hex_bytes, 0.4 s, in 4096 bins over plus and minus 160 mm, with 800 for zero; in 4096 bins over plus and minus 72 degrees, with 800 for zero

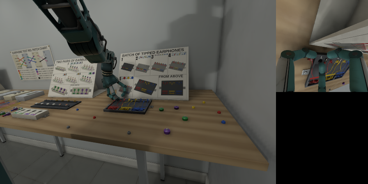R -131 243 682, 37 93 -9, 81 -36 -46, 32, tips 0 -25 136, 21 12 137, -21 12 136. Base. Camera 255, -3 30 95, 100 10 0

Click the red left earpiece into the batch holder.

7C48047FA800800800C9A800800800800800800800800800800800800
